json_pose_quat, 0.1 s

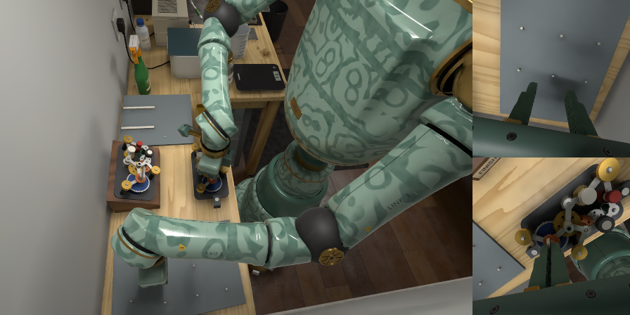R 358 52 96, 1 1 -100, -47 -88 -1, 3. L 516 260 98, 0 0 -100, 8 100 0, 40. Base. Camera 449 394 731, -22 -50 -84, -97 23 12
{"right": {"position": [0.358, 0.052, 0.096], "rotation": [0.003, -0.971, 0.240, -0.002], "gripper": 0.003}, "left": {"position": [0.516, 0.260, 0.098], "rotation": [0.002, 0.038, 0.999, 0.001], "gripper": 0.040}, "base": [0.000, 0.000, 0.000]}

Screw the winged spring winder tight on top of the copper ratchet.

{"right": {"rotation": [0.007, -0.874, 0.487, -0.002], "gripper": 0.000}}
